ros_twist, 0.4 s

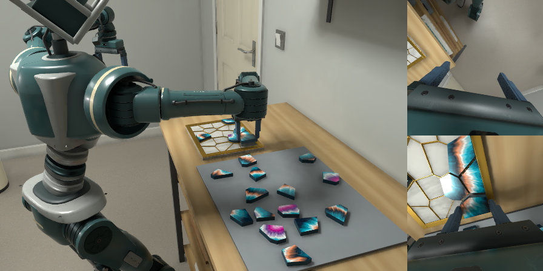R 523 -274 52, 0 0 -100, 77 -64 0, 61. L 354 254 258, 0 0 -100, -23 97 0, 110. Base. Camera -420 -891 619, 67 59 -45, 65 -76 -4

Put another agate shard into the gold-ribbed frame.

right_twist: {linear: {x: 0.000, y: 0.000, z: -0.027}, angular: {x: 0.00, y: 0.00, z: 0.00}}
right_gripper: {position: 0.058}
left_twist: {linear: {x: 0.000, y: 0.000, z: 0.000}, angular: {x: 0.00, y: 0.00, z: 0.00}}
left_gripper: {position: 0.110}
cmd_vel: {linear: {x: 0.000, y: 0.000}, angular: {z: 0.000}}
